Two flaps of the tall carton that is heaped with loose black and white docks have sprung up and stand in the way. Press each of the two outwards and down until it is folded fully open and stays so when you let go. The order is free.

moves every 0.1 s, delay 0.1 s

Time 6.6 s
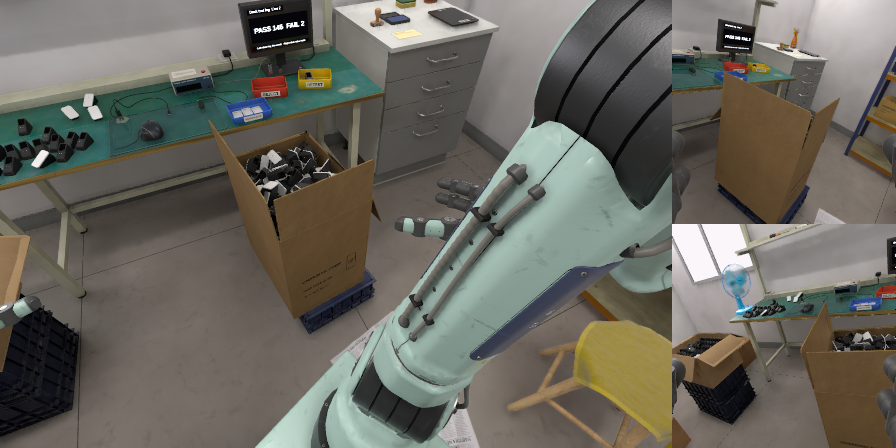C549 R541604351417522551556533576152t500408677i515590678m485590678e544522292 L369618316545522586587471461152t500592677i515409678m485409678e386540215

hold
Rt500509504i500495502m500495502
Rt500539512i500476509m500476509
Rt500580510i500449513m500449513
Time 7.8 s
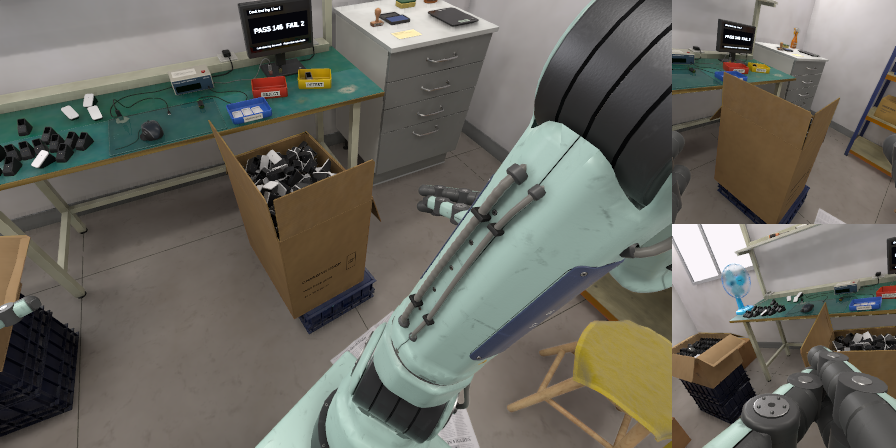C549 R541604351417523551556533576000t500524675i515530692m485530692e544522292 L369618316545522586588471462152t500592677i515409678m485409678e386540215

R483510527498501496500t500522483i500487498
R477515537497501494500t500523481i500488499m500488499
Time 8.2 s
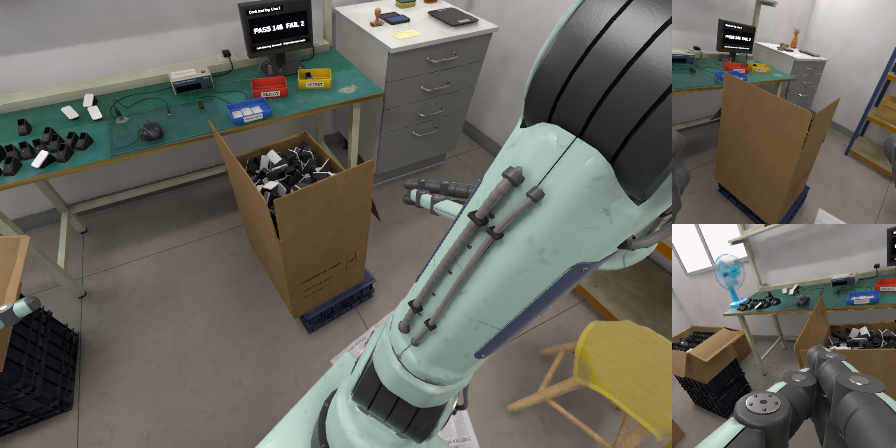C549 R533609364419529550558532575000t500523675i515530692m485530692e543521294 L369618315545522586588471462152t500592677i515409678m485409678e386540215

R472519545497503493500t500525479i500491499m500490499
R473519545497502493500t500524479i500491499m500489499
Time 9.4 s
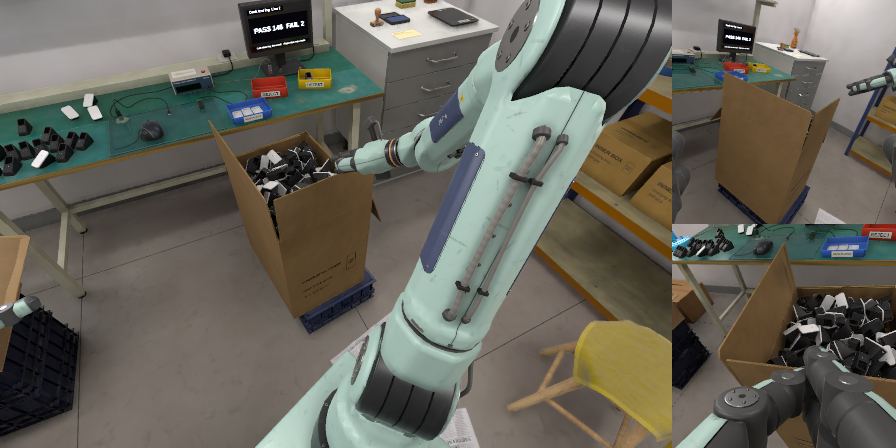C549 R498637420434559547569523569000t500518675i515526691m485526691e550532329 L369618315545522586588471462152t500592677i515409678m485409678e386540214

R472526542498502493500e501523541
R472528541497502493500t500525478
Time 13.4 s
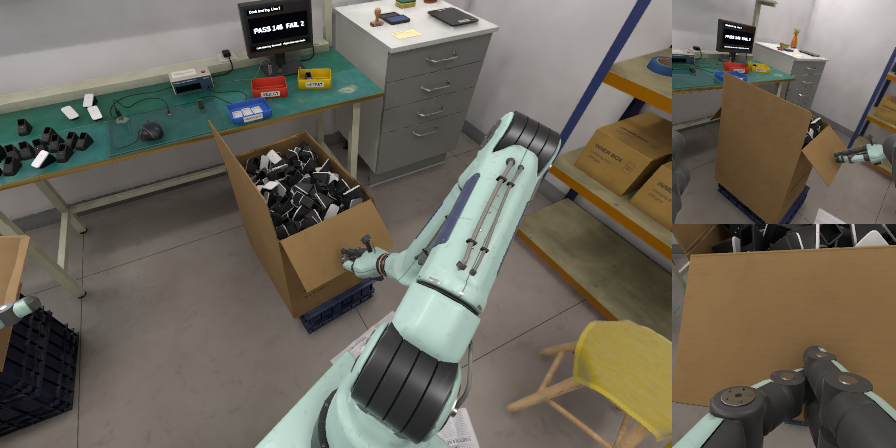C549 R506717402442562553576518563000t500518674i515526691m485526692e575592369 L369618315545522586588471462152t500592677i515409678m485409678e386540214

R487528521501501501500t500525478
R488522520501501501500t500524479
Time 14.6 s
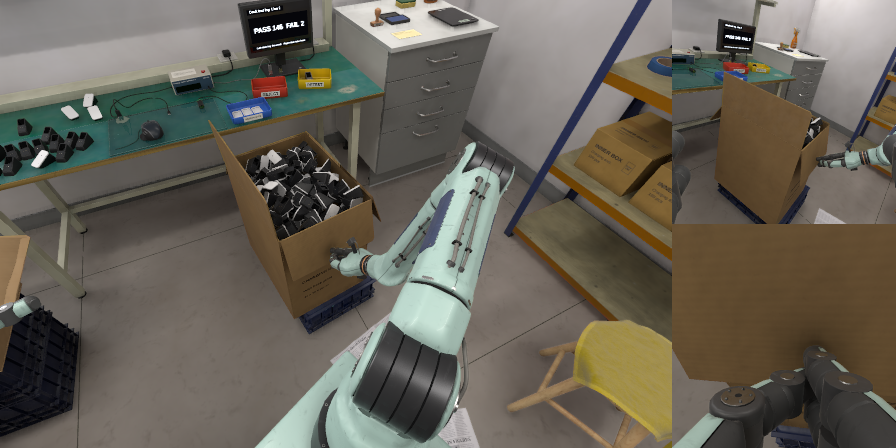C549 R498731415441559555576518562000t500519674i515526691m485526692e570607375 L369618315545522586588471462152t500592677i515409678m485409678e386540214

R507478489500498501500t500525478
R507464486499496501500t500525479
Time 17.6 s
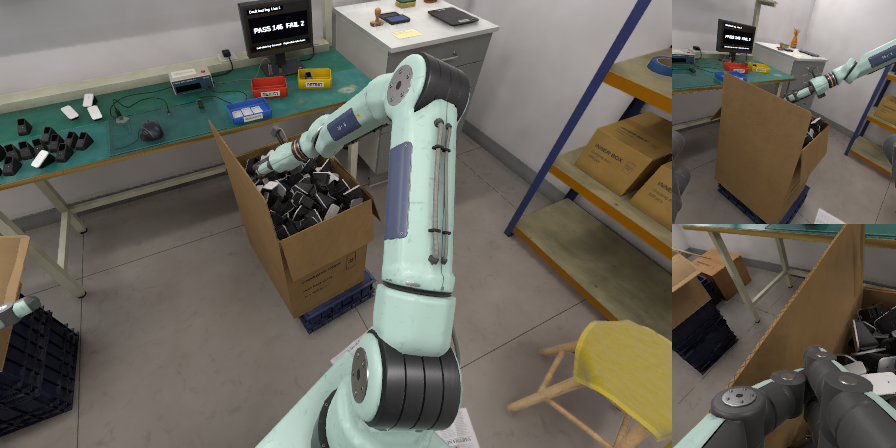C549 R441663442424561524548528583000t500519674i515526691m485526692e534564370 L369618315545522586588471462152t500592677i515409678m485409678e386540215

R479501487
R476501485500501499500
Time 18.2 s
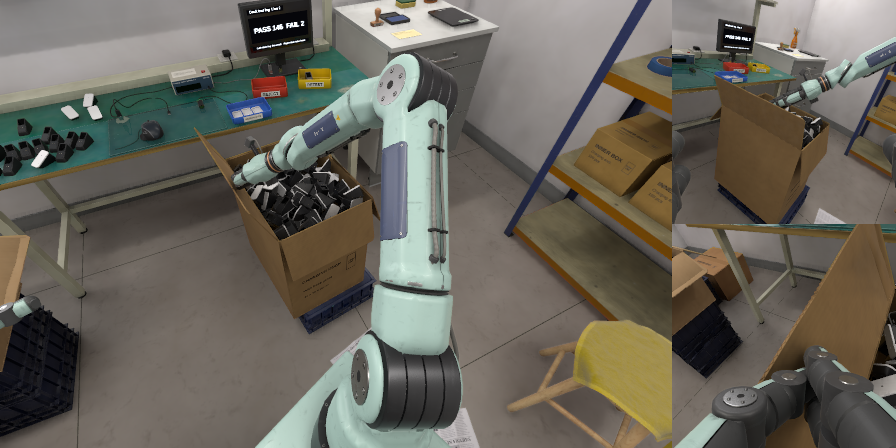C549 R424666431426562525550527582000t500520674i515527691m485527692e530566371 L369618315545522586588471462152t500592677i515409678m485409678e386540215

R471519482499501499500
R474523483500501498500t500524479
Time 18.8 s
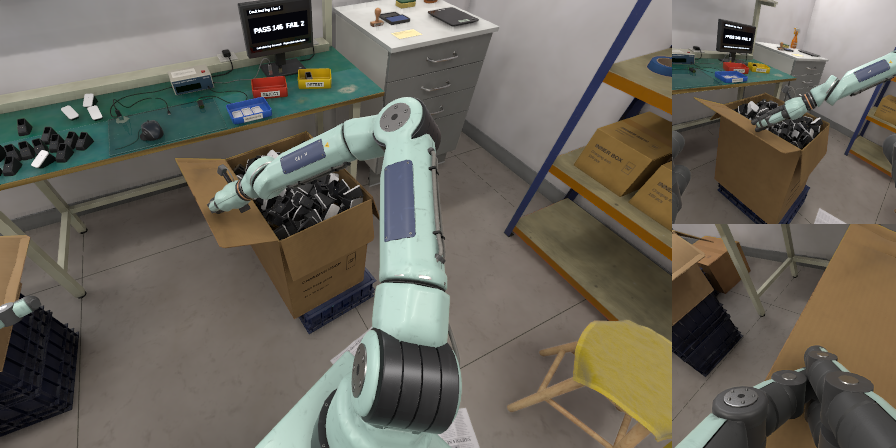C549 R407685421429565527554526580000t500519674i515527691m485527692e532594383 L369618315545522586588471462152t500592677i515409678m485409678e386540215

R490539493t500525479
R494537496500501499500t500524479
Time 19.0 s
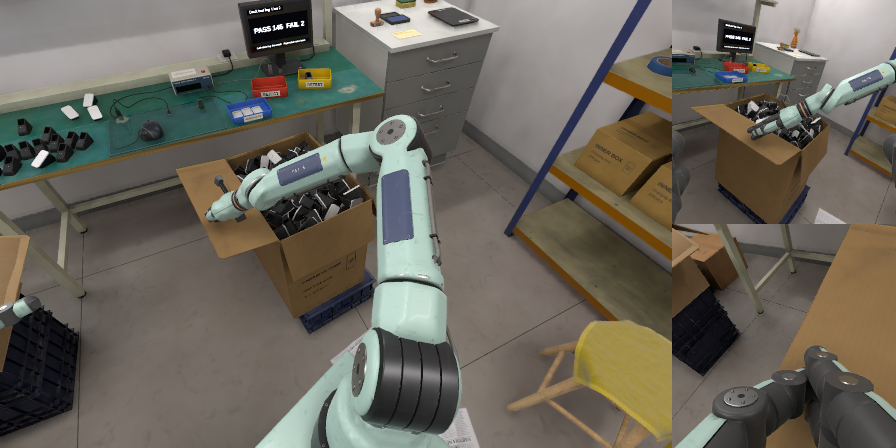C549 R406691420429566527555526580000t500519674i515527691m485527692e531603386 L369618315545522586588471462152t500592677i515409678m485409678e386540214

R497533499500501499500t500525479
R500528500500501499500t500524479
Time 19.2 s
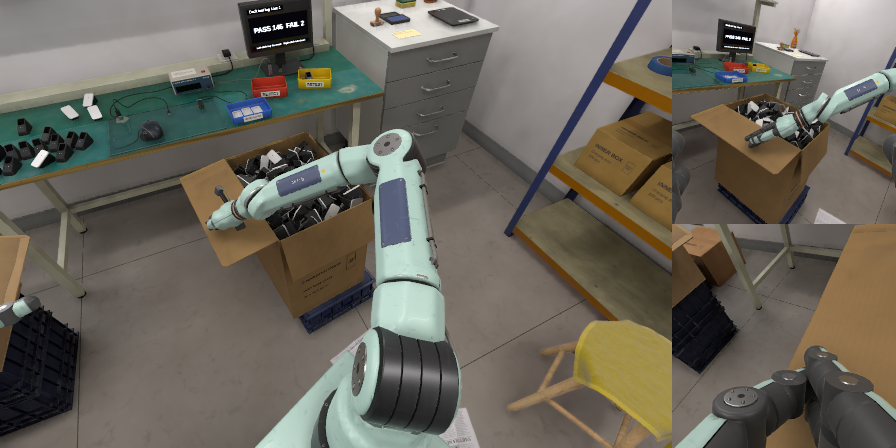C549 R405700420430566528556526579000t500519674i515527691m485527692e530610387 L369618315545522586588471462152t500592677i515409678m485409678e386540214

R502524501500501499500t500525479
R503517502t500524479
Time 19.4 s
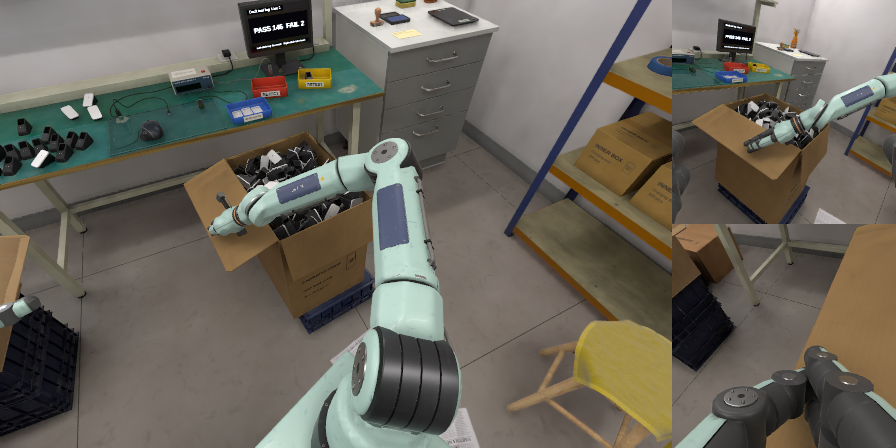C549 R405703420431567528556525579000t500519674i515527691m485527692e530615387 L369618315545522586588471462152t500592677i515409678m485409678e386540214

R502512501t500525479
R501506500t500524479
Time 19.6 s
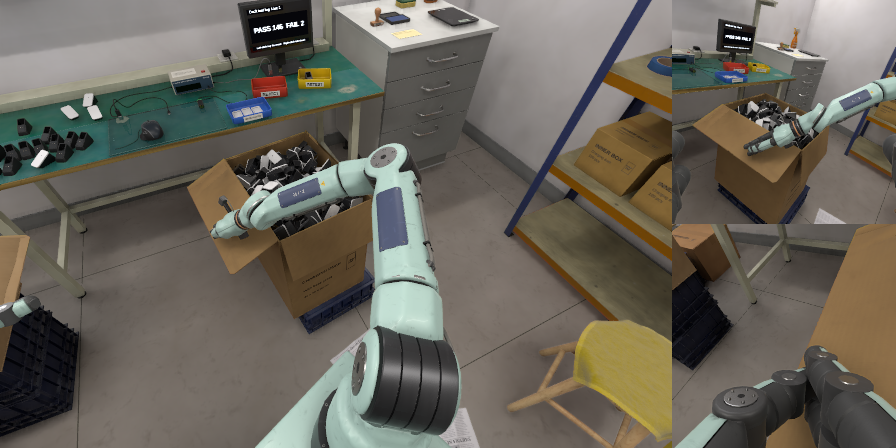C549 R406706420431567528556525579000t500519674i515527691m485527692e530617387 L369618315545522586588471462152t500592677i515409678m485409678e386540214

Rt500525479
Rt500524479
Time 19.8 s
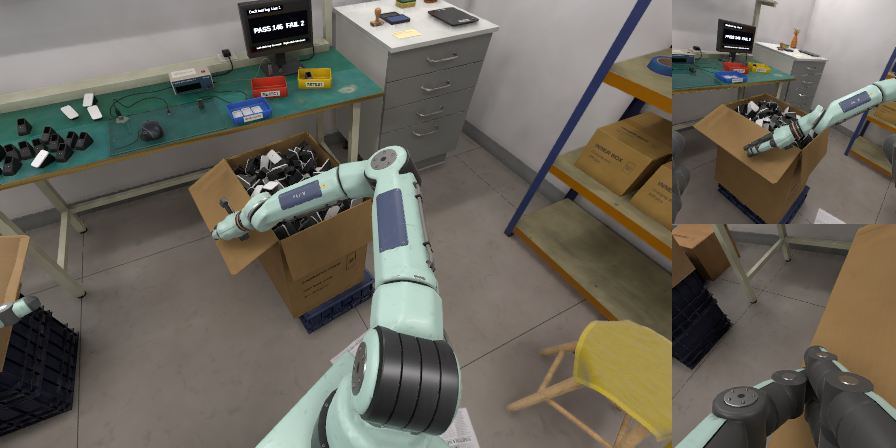C549 R406707420431567528556525579000t500519674i515527691m485527692e531618387 L369618315545522586588471462152t500592677i515409678m485409678e386540214

Rt500525479
R500499500t500524479
R498492498t500525479
R496482495t500524479
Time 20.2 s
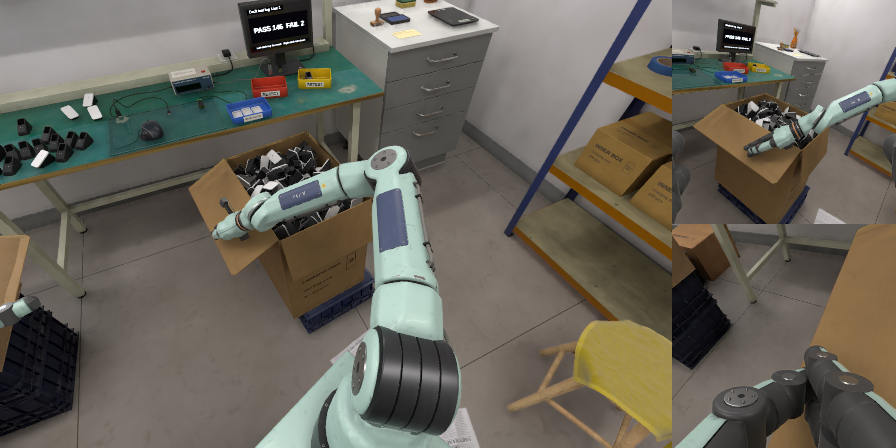C549 R406706420431567528557525579000t500519674i515527691m485527692e530617387 L369618315545522586588471462152t500592677i515409678m485409678e386540214

R497469490t500525479e503475498
R501459486t500524479e505469497
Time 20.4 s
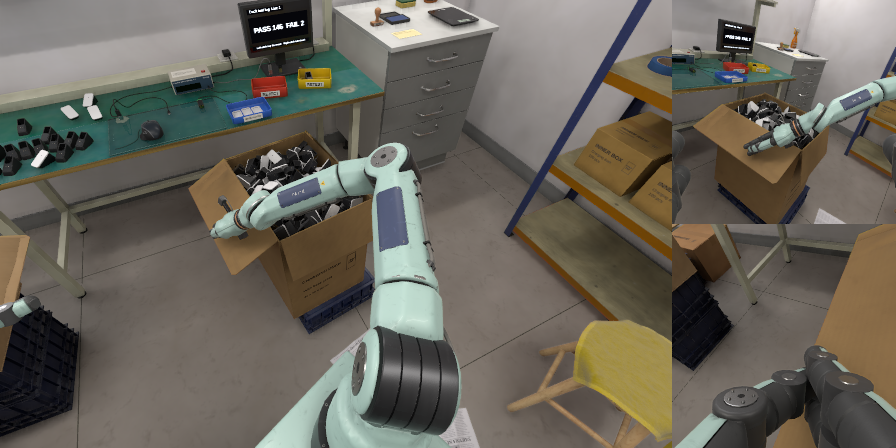C549 R405701419431567528556525579000t500519674i515527691m485527692e531612387 L369618315545522586588471462152t500592677i515409678m485409678e386540214

R506455483t500525479e511461494
R510455481t500524479e512459492
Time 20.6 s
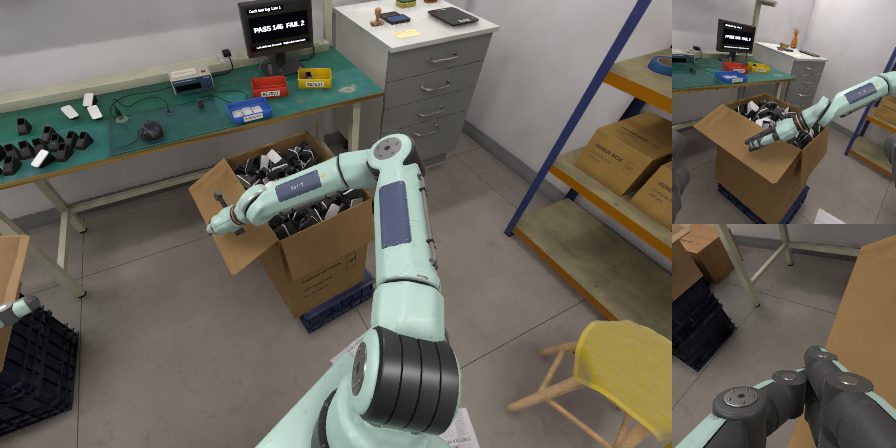C549 R406692416431566528557525579000t500519674i515527691m485527692e533605386 L369618315545522586588471461152t500592677i515409678m485409678e386540215

R513458480499500500500t500525479e514458489
R515458480t500524479e515458487
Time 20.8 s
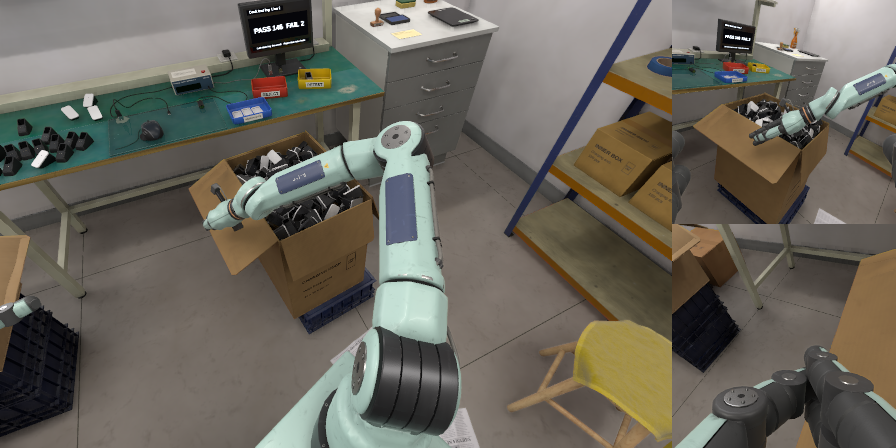C549 R408683411431566529557525579000t500519674i515527691m485527692e536596383 L369618315546522586587471461152t500592677i515409678m485409678e386540215

R514466482t500525479e513465487
R510474485t500524479e509473489
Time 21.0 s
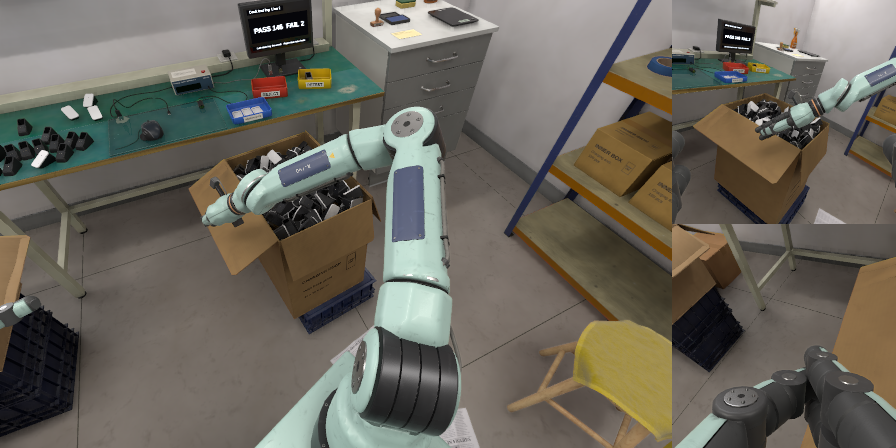C549 R411674407431567528557525578000t500519674i515527691m485527692e539588381 L369618315546522586587471461152t500592677i515409678m485409678e386540215

R505486491t500525479e505486494
Rt500524479e501494498
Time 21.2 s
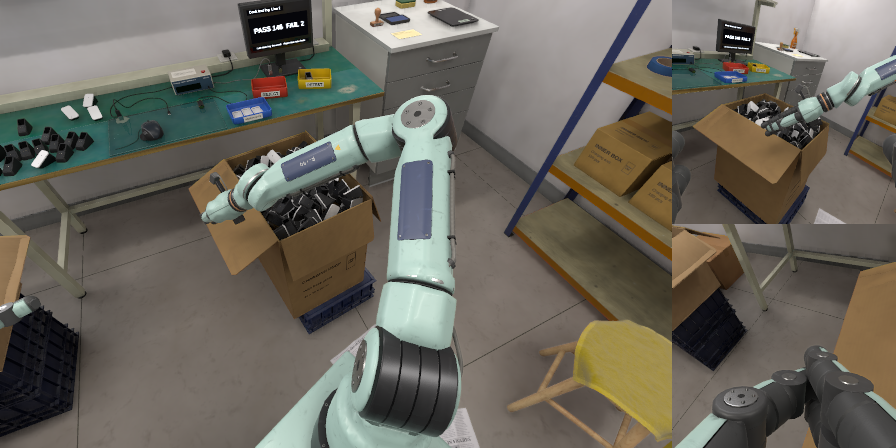C549 R413670404431567528557525578000t500519674i515527691m485527692e541584379 L369618315545522586587471461152t500592677i515409678m485409678e386540215

Rt500525479
Rt500524479
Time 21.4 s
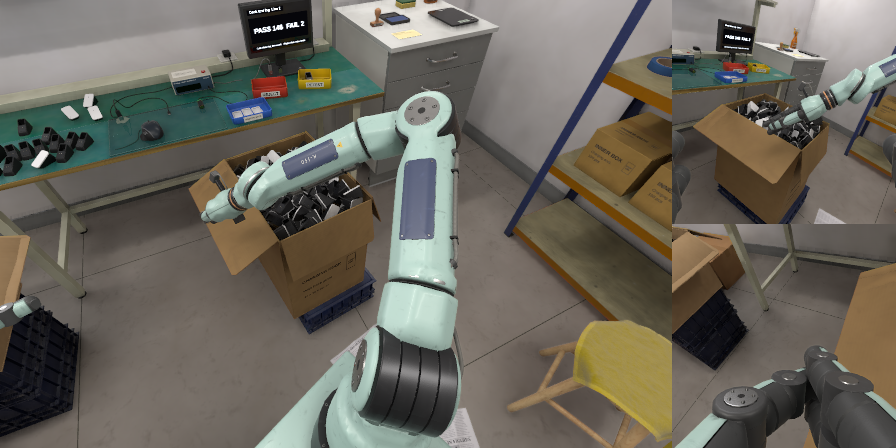C549 R413669404431567528557526578000t500520674i515527691m485527692e541584379 L369618315545522586588471462152t500592677i515409678m485409678e386540215

Rt500520483i500493500m500491499
Rt500509490i500502500m500501500
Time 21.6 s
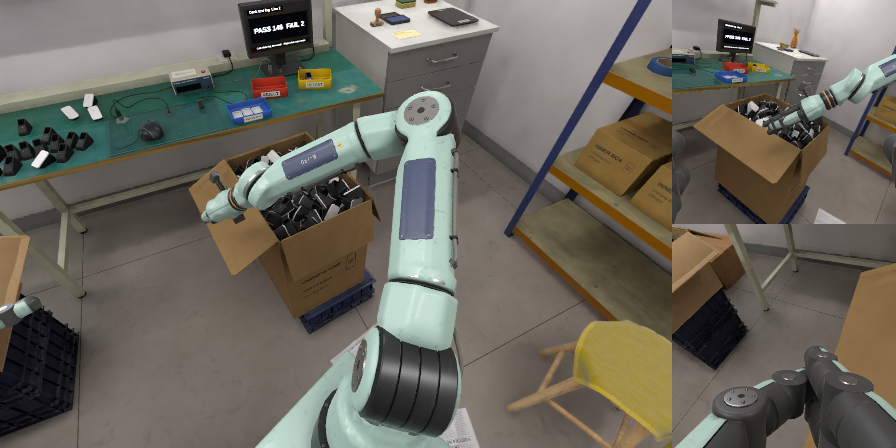C549 R413669404431567528557526578000t500519674i515527691m485527692e541584379 L369618315545522586588471462152t500592677i515409678m485409678e386540215

Rt500477506i500525500m500523500
Rt500435512i500549494m500553493
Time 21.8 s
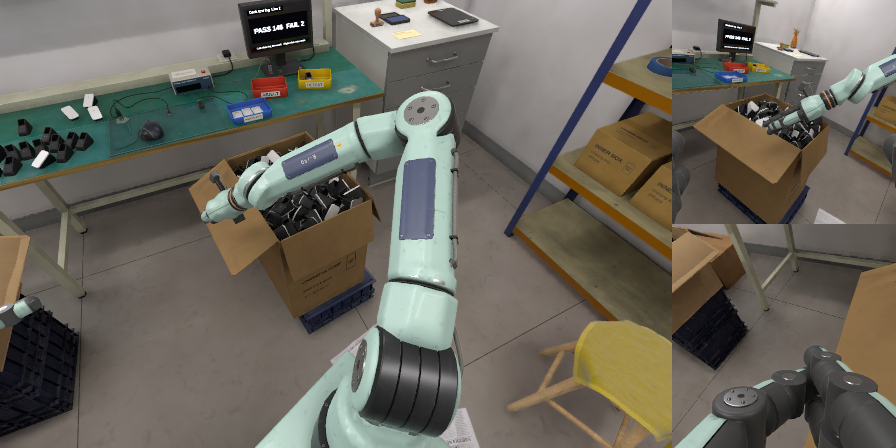C549 R413669404431567528557526578000t500519673i515527691m485527692e541584379 L369618315545522586588471462152t500592677i515409678m485409678e386540215

Rt500400505i500558489m500557490
Rt500413497i500540490m500550486
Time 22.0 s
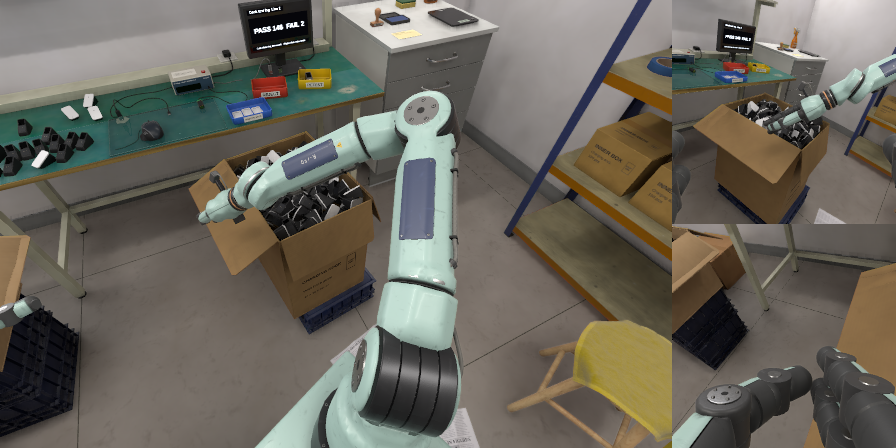C549 R413669404431567528557526578052t500482684i515557690m485557690e541584379 L369618315545522586588471462152t500592677i515409678m485409678e386540215

Rt500442488i500524491m500525490
Rt500474492i500512495m500514494
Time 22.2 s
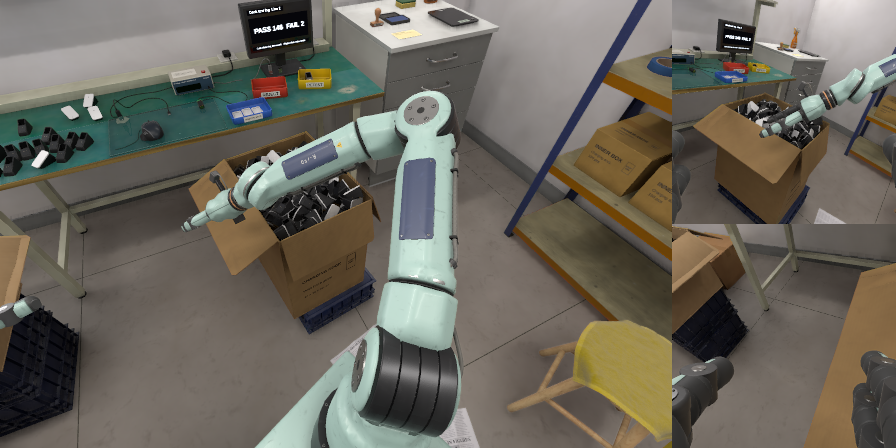C549 R413670404431567528557526578137t500422680i515583683m485581684e541584379 L369618315545522586588471462152t500592677i515409678m485409678e386540215

Rm500509496
hold
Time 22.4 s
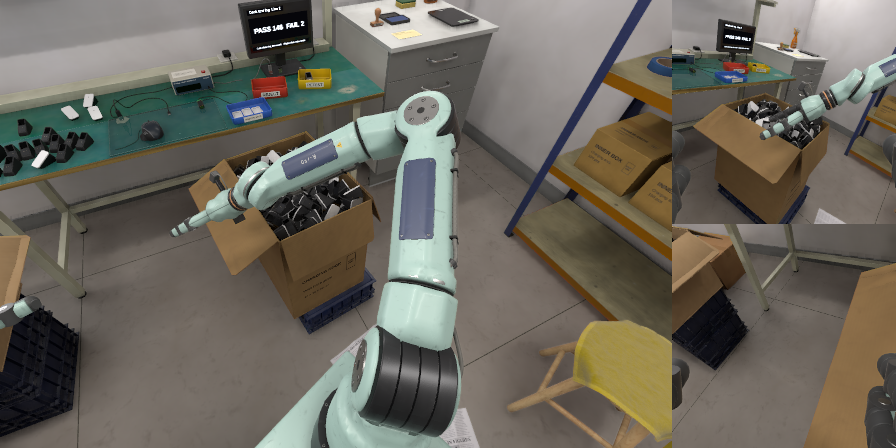C549 R413670404431567528557526578152t500407675i515590680m485585682e541584379 L369618315545522586588471462152t500592677i515409678m485409678e386540215

Rt500500501
Rt500501501i500499500
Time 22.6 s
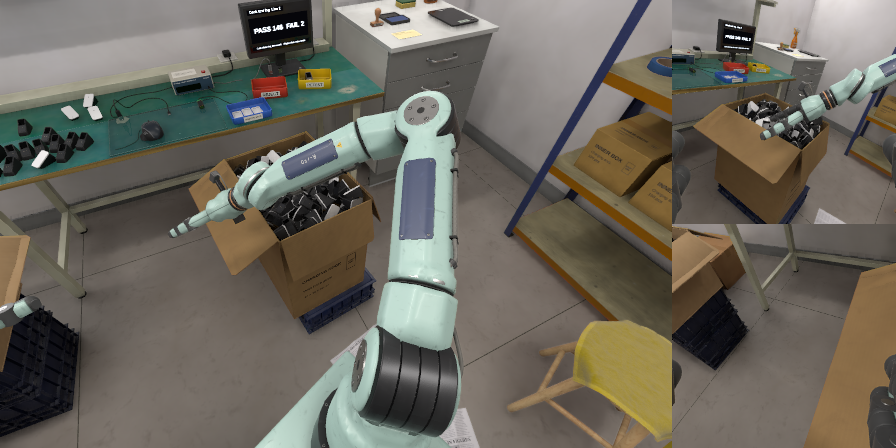C549 R413670404431567528557526578152t500406675i515592679m485588681e541584379 L369618315545522586588471462152t500592677i515409678m485409678e386540215

hold
Rt500501501m500503498
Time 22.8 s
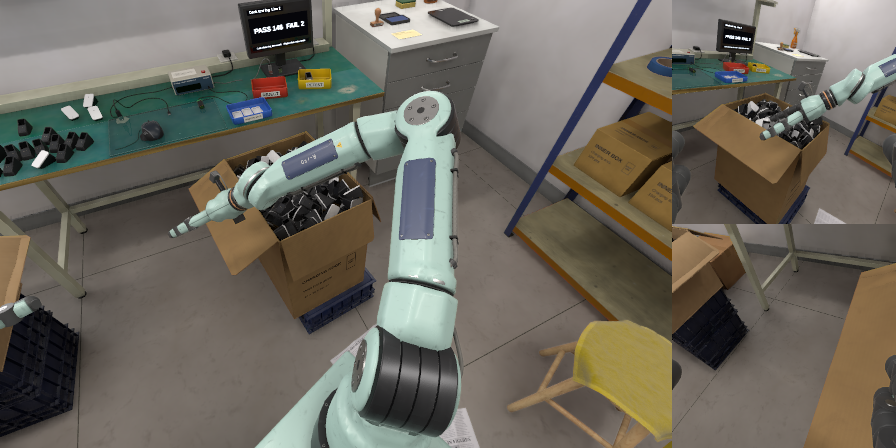C549 R413670404431567528557526578152t500407675i515591679m485589681e541584379 L369618315545522586588471462152t500592677i515409678m485409678e386540215

Ri500500499
Rt500501501m500503497
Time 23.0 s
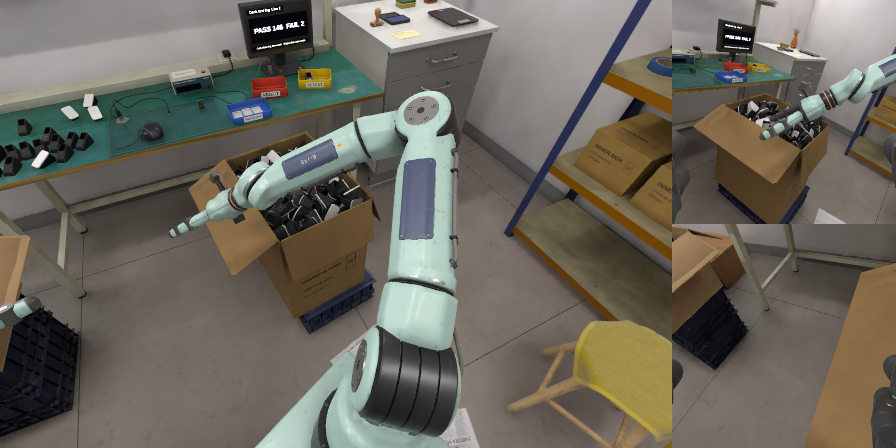C549 R413670404431567528557526578152t500407676i515591679m485587681e541584379 L369618315545522586588471462152t500592677i515409678m485409678e386540215

Ri500500499m500504496
hold
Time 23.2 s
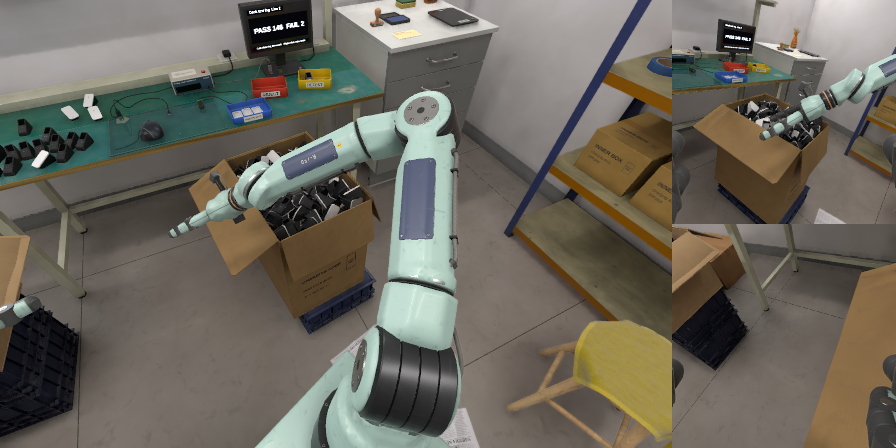C549 R413670404431567528557526578152t500407676i515590679m485587682e541584379 L369618315545522586588471462152t500592677i515409678m485409678e386540215

hold
Rm500503498
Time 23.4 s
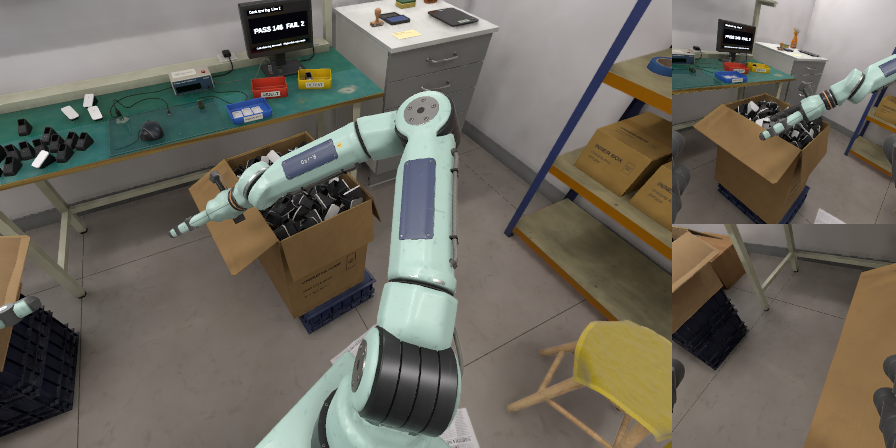C549 R413670404431567528557526578152t500408676i515590678m485590678e541584379 L369618315545522586588471462152t500592677i515409678m485409678e386540215

hold
hold
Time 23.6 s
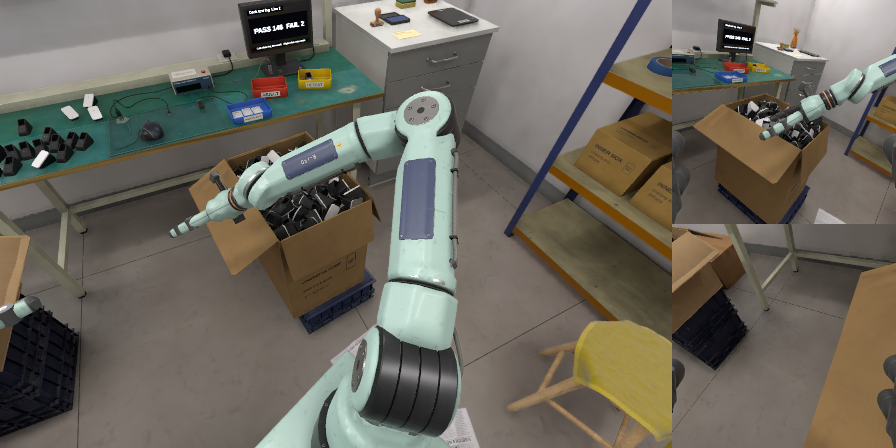C549 R413670404431567528557526578152t500408676i515590678m485591678e541584379 L369618315545522586588471462152t500592677i515409678m485409678e386540215

hold
hold
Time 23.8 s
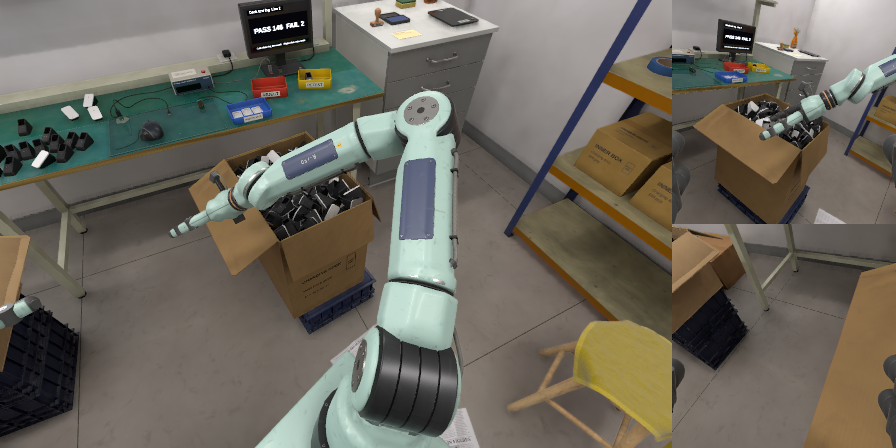C549 R413670404431567528557526578152t500408676i515590678m485591678e541584379 L369618315545522586588471462152t500592677i515409678m485409678e386540215

hold
hold
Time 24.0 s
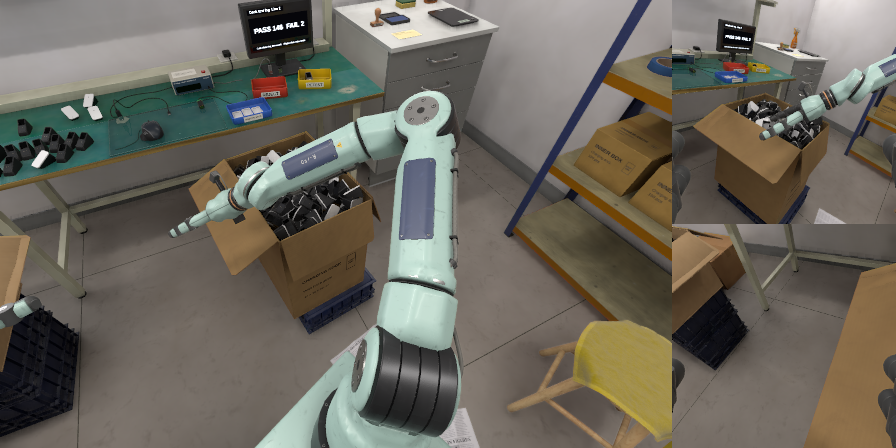C549 R413670404431567528557526578152t500408676i515590678m485591678e541584379 L369618315545522586588471462152t500592677i515409678m485409678e386540215

done
